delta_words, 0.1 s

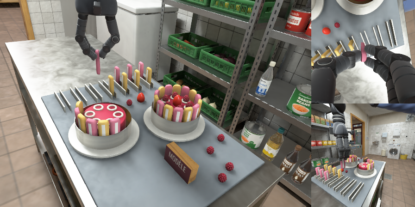R -156 253 649, -4 100 0, -98 -4 -18, 4, tips 0 -14 176, 15 12 178, -15 13 178. Base. Camera 434, 5 55 83, 100 -9 0

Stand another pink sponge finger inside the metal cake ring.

R left 2 up 6 near 64 tipnear 1 cw 19 close 4t500508497i500494498m500495498 B500500500
